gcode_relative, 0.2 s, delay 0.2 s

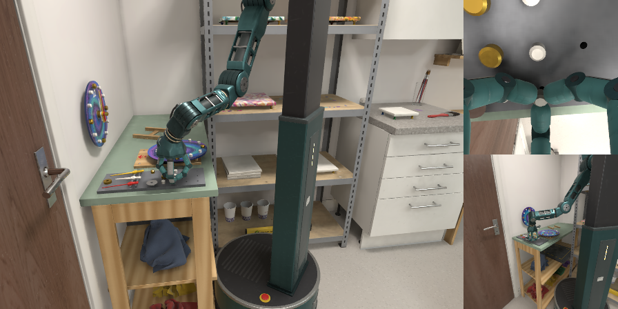R 166 441 877, -1 0 -100, -100 -5 1, 9, tips 0 -13 136, 10 6 136, -11 7 136. Base. Camera -448 1109 1330, 47 -80 -38, -86 -50 0

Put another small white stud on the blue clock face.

G91 G1 X32.5 Y-23.1 Z10.5 A0.1 B0.0 C-6.0 S0.0
M100 (middle) 0.8 0.5 1.2
